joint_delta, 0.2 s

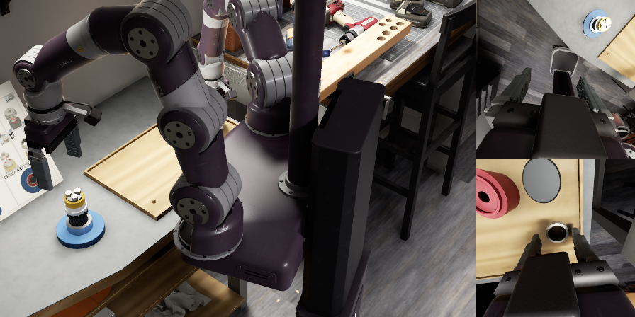R joints 47 50 41 67 -1 23 -27, 343 -494 45, -1 0 -100, -33 -94 0, 63. L joints -1 6 0 119 0 55 1, 371 183 399, 0 0 -100, 0 -100 0, 94. Torso joints 834. Base. Camera -344 1052 1309, 28 -71 -64, -93 -36 -1

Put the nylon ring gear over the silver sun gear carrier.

R503522498485500496497500 B500500500
